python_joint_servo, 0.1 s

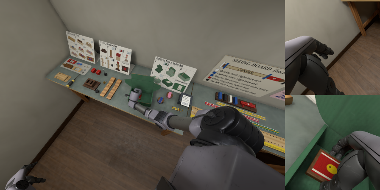R joints 20 3 48 -37 -53 84, 541 -379 914, 5 3 -100, 43 -90 -1, 59, tips 15 10 124, 24 84 125, 5 84 125, -14 84 122, -35 78 110. L joints 22 22 84 23 -69 -2, 592 425 1108, 0 0 -100, -100 0 0, 96, tips 15 12 123, 26 -105 124, 5 -106 125, -16 -106 122, -40 -102 103. Torso joints 707. Base. Head -52 62. Camera 199 -51 1802, 29 -37 -88, -79 -61 0
right.servo_j([0.344, 0.044, 0.837, -0.642, -0.934, 1.470])
right.gripper.move(0.059)
right.move_thumb(0.015, 0.010, 0.124)
right.move_index(0.024, 0.084, 0.125)
right.move_middle(0.005, 0.084, 0.125)
right.move_ring(-0.014, 0.084, 0.122)
right.move_little(-0.035, 0.078, 0.110)
left.servo_j([0.380, 0.389, 1.467, 0.401, -1.209, -0.042])
left.gripper.move(0.096)
left.move_thumb(0.015, 0.012, 0.123)
left.move_index(0.026, -0.105, 0.124)
left.move_middle(0.005, -0.106, 0.125)
left.move_ring(-0.016, -0.106, 0.122)
left.move_little(-0.040, -0.102, 0.103)
torso.move(0.707)
base.move(0.000, 0.000, 0.000)
head.move(-0.914, 1.081)

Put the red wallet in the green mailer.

right.servo_j([0.388, 0.047, 0.658, -0.720, -0.818, 1.589])
right.gripper.move(0.044)
right.move_thumb(0.018, 0.032, 0.121)
right.move_index(0.023, 0.071, 0.125)
right.move_middle(0.005, 0.077, 0.124)
right.move_ring(-0.014, 0.082, 0.122)
left.servo_j([0.380, 0.389, 1.467, 0.402, -1.209, -0.042])
